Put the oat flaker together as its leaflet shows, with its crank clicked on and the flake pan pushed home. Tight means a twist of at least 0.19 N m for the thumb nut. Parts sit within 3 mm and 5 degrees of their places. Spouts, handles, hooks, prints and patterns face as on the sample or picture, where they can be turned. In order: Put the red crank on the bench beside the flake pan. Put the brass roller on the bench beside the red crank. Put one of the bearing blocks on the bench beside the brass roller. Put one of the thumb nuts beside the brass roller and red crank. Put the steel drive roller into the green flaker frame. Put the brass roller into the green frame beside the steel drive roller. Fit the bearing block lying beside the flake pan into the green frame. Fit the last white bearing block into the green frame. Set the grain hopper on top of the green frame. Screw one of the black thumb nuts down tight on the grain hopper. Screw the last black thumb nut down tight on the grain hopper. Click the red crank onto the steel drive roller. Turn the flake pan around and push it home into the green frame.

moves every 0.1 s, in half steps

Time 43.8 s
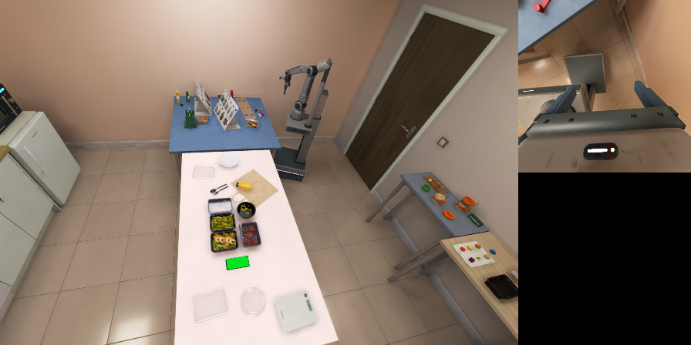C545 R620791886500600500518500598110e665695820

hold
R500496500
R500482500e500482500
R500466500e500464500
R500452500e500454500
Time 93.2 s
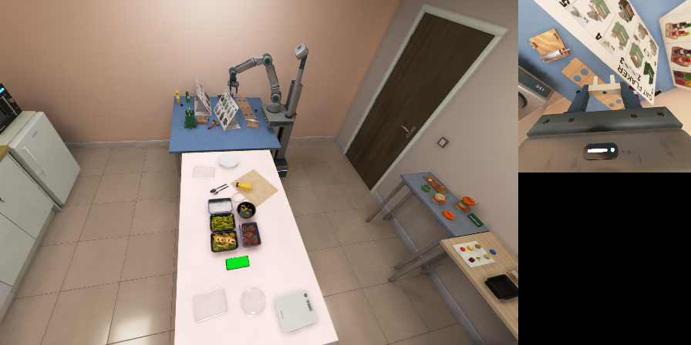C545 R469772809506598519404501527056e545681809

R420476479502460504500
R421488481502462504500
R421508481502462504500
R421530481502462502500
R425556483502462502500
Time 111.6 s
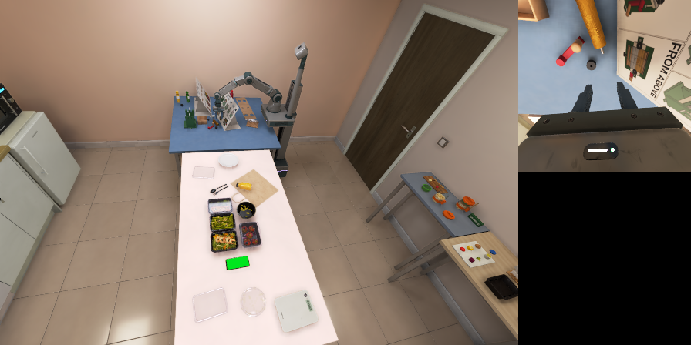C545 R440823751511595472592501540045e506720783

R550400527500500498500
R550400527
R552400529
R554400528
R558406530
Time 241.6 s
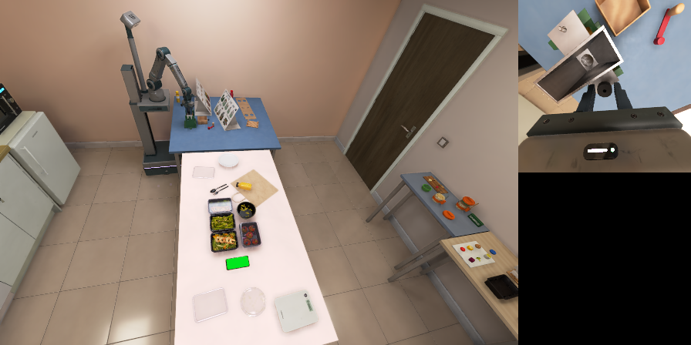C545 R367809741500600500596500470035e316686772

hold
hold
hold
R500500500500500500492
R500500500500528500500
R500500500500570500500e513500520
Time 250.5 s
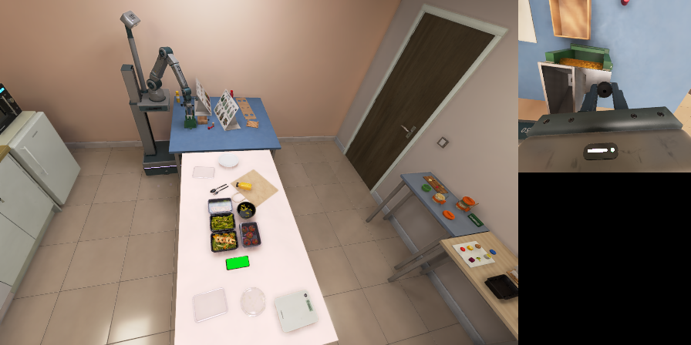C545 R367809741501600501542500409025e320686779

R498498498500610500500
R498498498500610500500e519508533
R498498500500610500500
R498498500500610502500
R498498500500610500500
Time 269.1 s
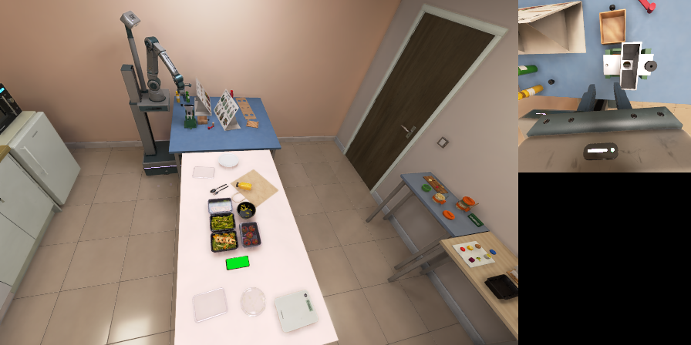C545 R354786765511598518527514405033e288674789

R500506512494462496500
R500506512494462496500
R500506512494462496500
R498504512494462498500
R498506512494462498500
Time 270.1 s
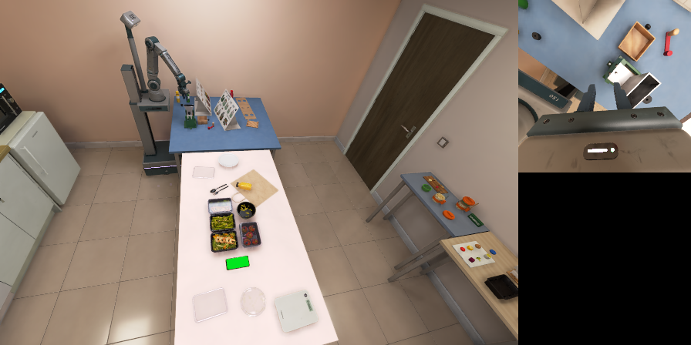C545 R353789771506599513584502446033e288674791

R498506510496462498500
R500506512496462496500
R500506512496460496500
R500506512496462498500
R500504512494462498500
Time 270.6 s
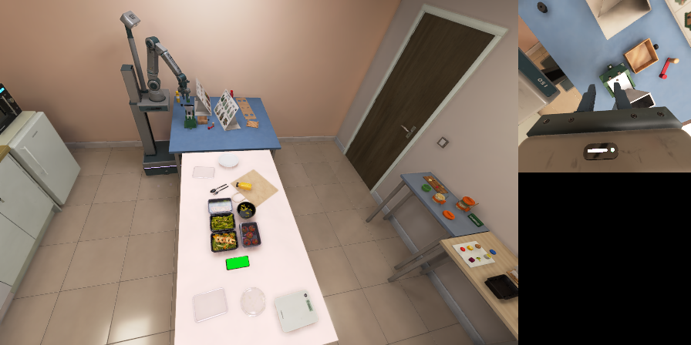C545 R353791774504599511598498478033e289674791

R498504512494462498500
R498504512496462498500
R500506512498460498500
R500506510496460498500
R500506510496462498500
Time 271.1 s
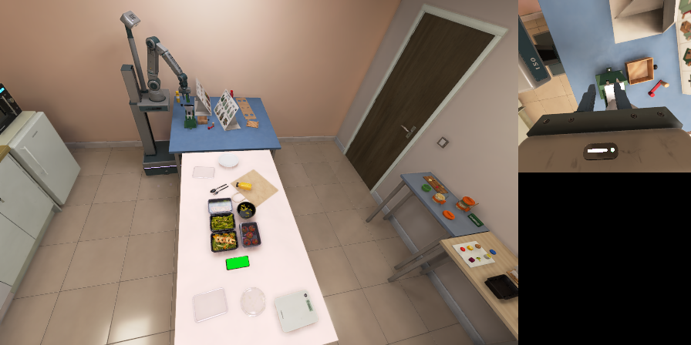C545 R353792777503600508599496513033e290674792

R500506512496462498500
R500506512498462498500
R500506512498462498500
R498506512496462500500
R498506512496460500500
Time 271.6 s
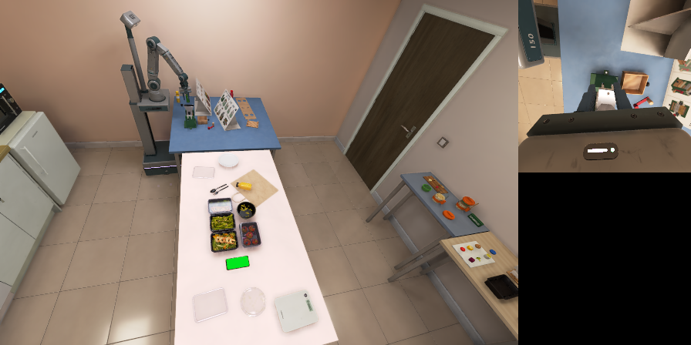C545 R353794780502600505589496546033e290674793

R500504512498460498500
R500504512498462498500
R500506512496462498500
R500506512496462500500
R500506512498460500500
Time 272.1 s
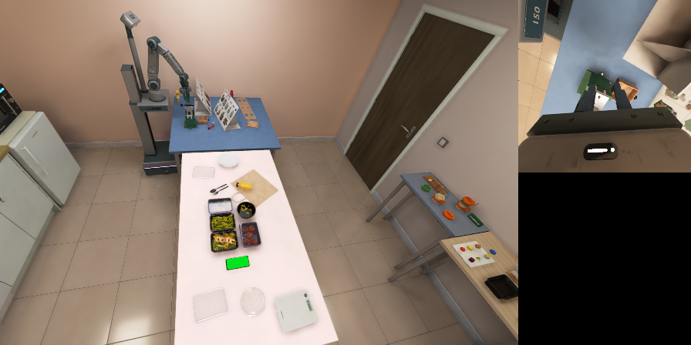C545 R353795784501600503568497573033e291674793

R500504510498460500500
R500506510498462500500
R500506512498464500500
R500506510498466498500
R500504508498474498500
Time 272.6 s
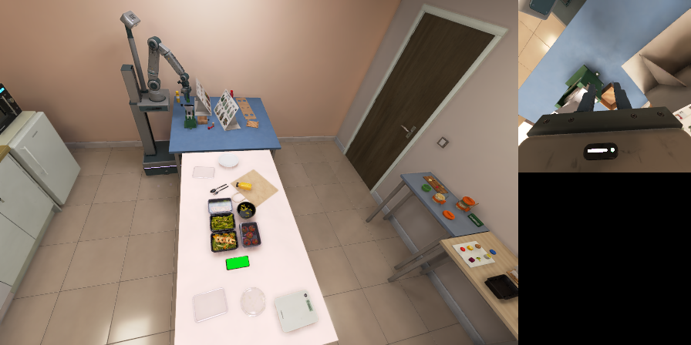C545 R353797786501600501540499592033e292675794

R498502506498482500500
hold
hold
hold
B496500500
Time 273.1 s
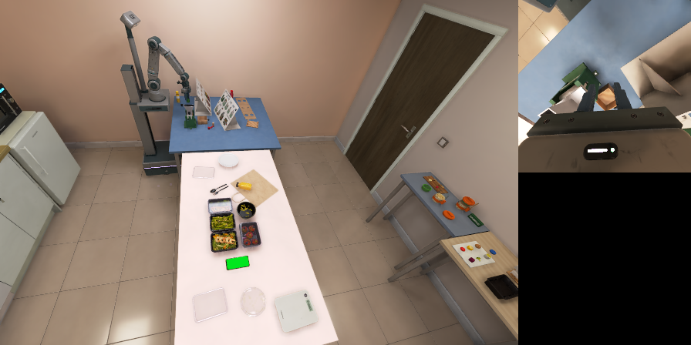C545 R353797787501600500532500595033e292675794

B484500500
B470500500
B464500502
B470500503
hold
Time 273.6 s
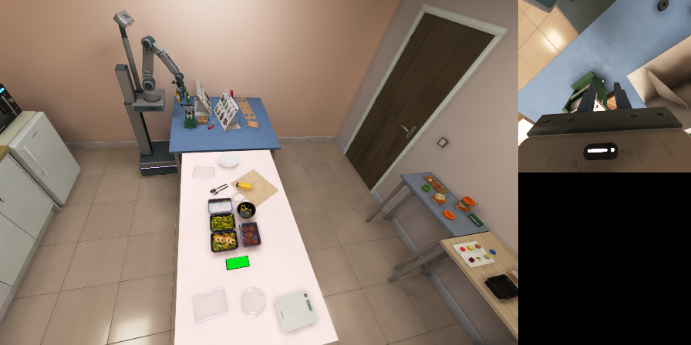C545 R340797783501600500533499594033e280675791

hold
hold
R502500500
hold
hold
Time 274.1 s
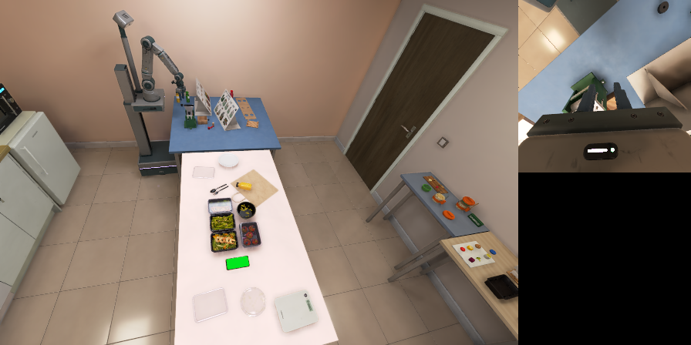C545 R340797784501600500532500595033e279675791

hold
hold
hold
hold
R496506512500506500500
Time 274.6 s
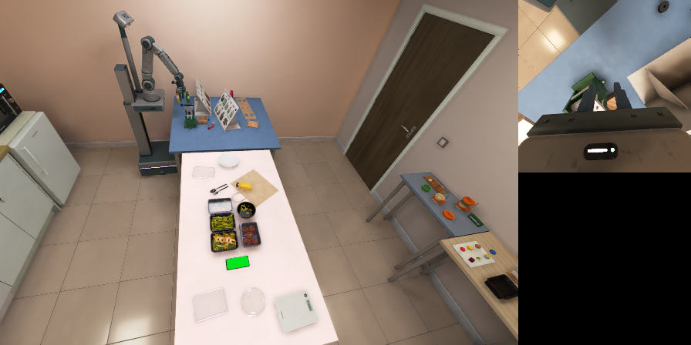C545 R340797784501600500533500595033e279675791

R491516526500512500503
R481526545500522500500
R476534559500528500500
R472540571500534500500
R472544575500536500504
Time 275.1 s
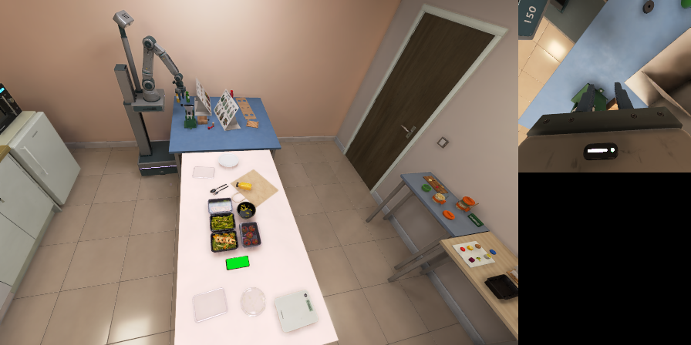C545 R336803794501600500548500588036e282675794

R473546577500536500500
R473544577500536500503
R471544577500538500500
R470544575502538500500
R470544575502538500500
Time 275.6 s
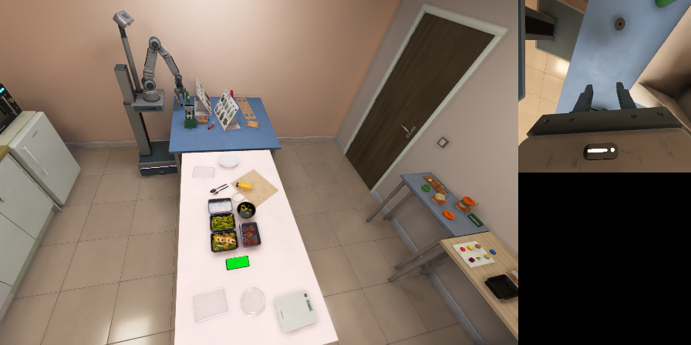C545 R328816816501600500576500565043e289679806

R472544575500536500504
R472544577500536500500
R473544577500536500500
R472548573502536500500e512534576
R474554567502532500503e518540575
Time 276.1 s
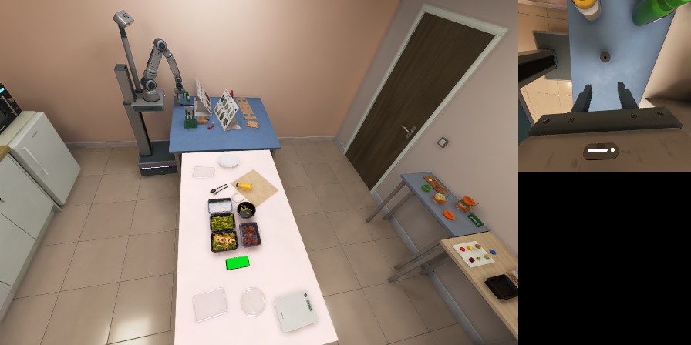C545 R321828835500600500593500537047e294686824

R482562551500524500500e534546563
R489566532500516500500
R494556514
R498538504
R500520500
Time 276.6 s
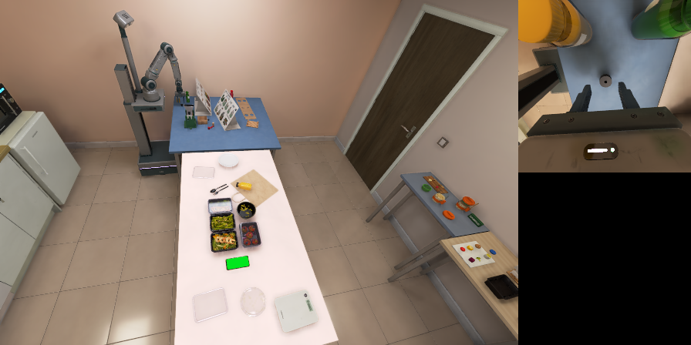C545 R317842843500600500597500525050e304697835

hold
hold
hold
hold
R502510500500502500500
R502520502
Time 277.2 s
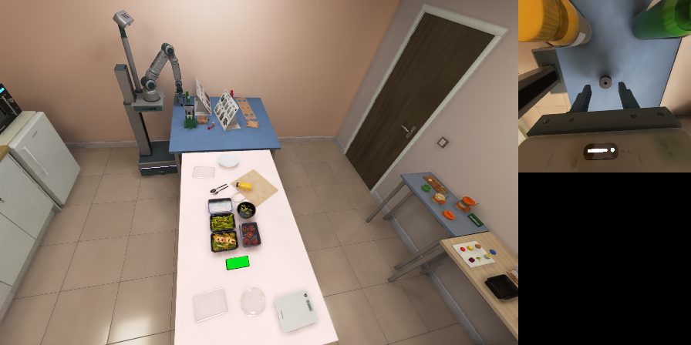C545 R318844843500600500597500525050e305698835

R502526502500502500500
R502528502
R502526500
R500520500
R500510500
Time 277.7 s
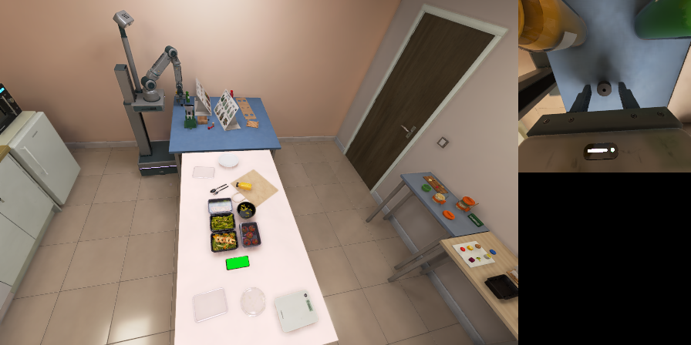C545 R318850843500600500597500524050e311704837

R500504498
hold
R500500500500500500460
R500500500500500500460
R500500500500500500460
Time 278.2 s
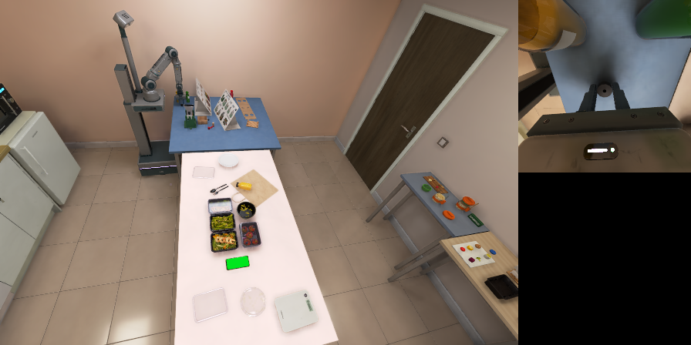C545 R318851843500600500597500524026e312704837

R500500500500500500490
R500500500500500500490
R500500500500500500490
hold
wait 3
R500484500
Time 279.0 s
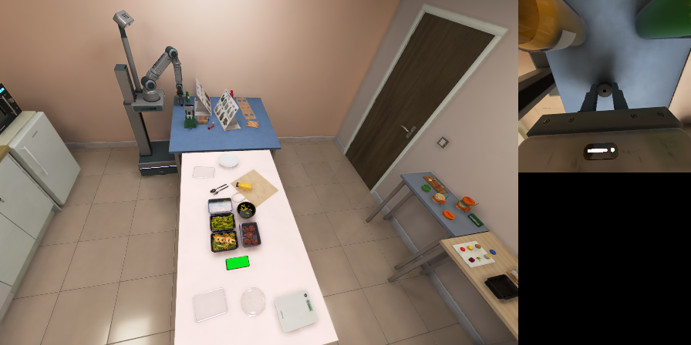C545 R318851843500600500597500524025e312704837

R500464498500502500500
R504444490500506500500
R509436480500512500500
R521442463500522500500
R528452449500532500500
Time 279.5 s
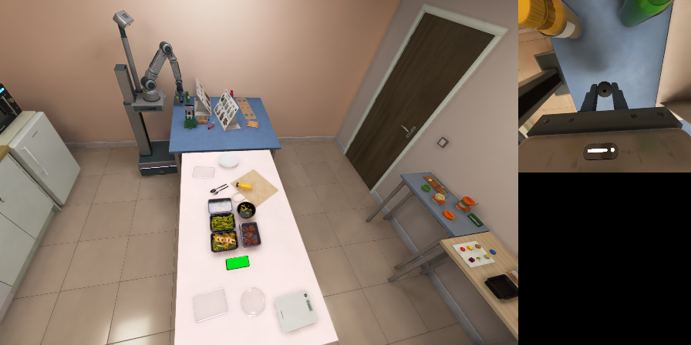C545 R321837838500600500599500513025e302693831

R534460441500536500500
R536462439500538500500
R534464439500538500500e485480470
R532466439500538500500e483482477
R532466439498538500500e485484476
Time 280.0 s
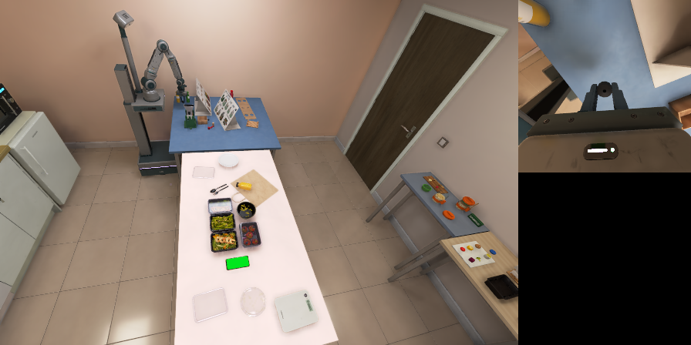C545 R330827822500600501598500479025e299687821

R534466439498538500500e487486474
R536466439500538500500e489488476
R536466439500538500500e489490478
R534466439500538500500e491490480
R534466439498538500500e493492482
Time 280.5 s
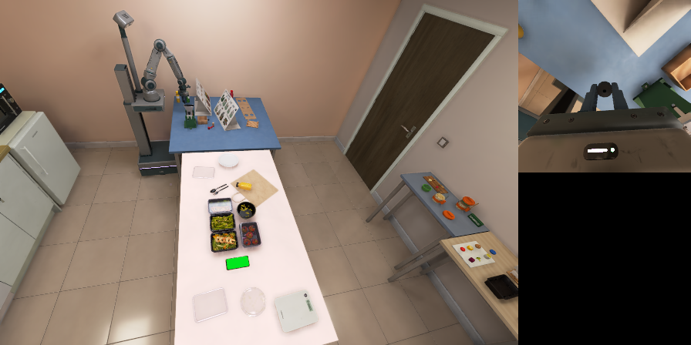C545 R339818806500600501585500448025e296683814

R534464439498538500500e497492484
R534466439500538500500e500494486
R534466439500536500500e502496486
R534466439500536500500e504500488
R536464439500538500500
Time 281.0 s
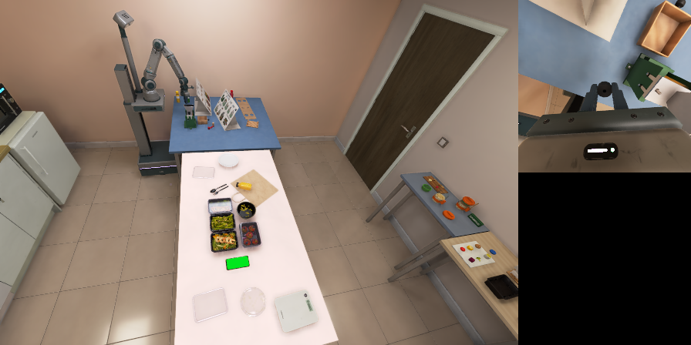C545 R347810792500600500566500425025e296682810

R536466441500538500500
R534466441498538500500
R534466439498538500500
R534464439500538500500
R534468441500536500500
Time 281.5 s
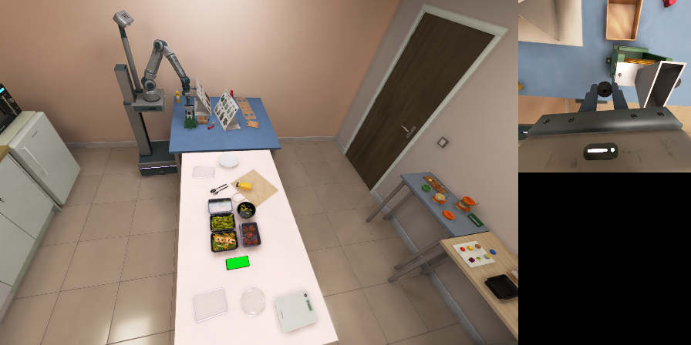C545 R357800775500600500534500406025e299683808

R528486449500530500500
R521506461500524500500
R513520478500514500500
R506524490
R500518498
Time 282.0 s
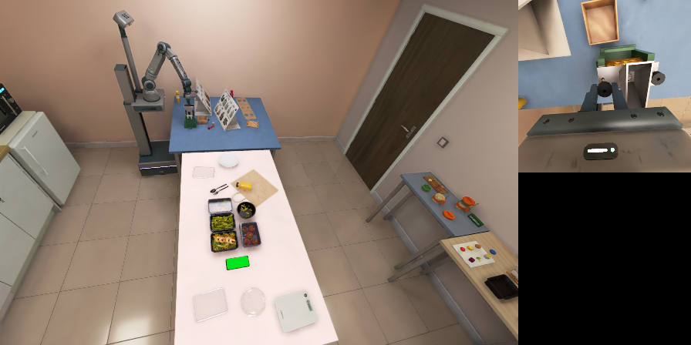C545 R361803768500600500520500402025e306687807

hold
R500502502
hold
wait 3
R500502500
R500506502
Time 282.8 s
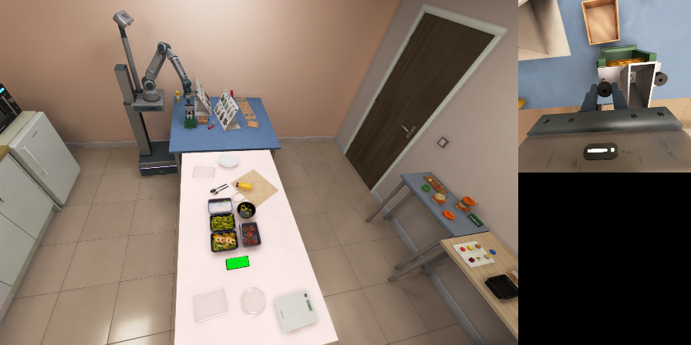C545 R361804768500600500520500402025e307687807

R500508502500500498500
R500510502
R500510502
R500510502
R500510502
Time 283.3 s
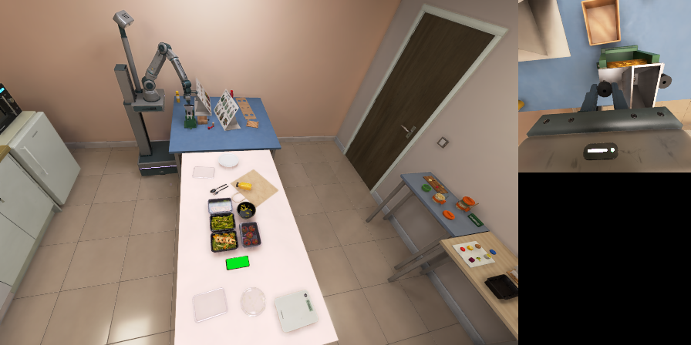C545 R361806769501600500520500402025e308688807

R500510502
R500510500e508508508
R500500500e500500500
hold
hold
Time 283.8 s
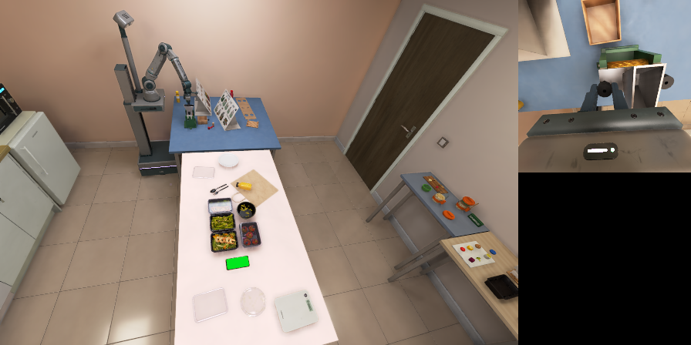C545 R361807769500600500520500402025e309688807

hold
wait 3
R500502502
R500506502
R500512502
R500500500
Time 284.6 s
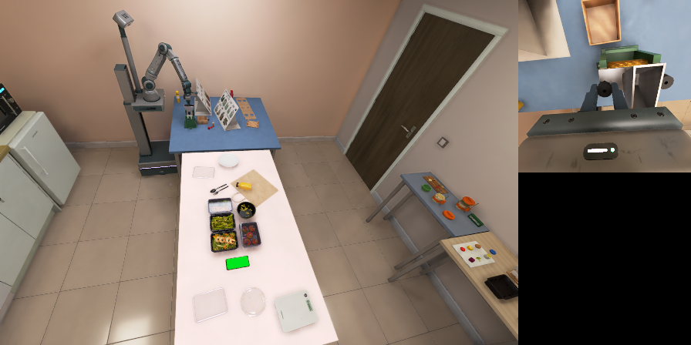C545 R361807769501600500520500402025e309688807

hold
hold
hold
hold
hold
R500494502
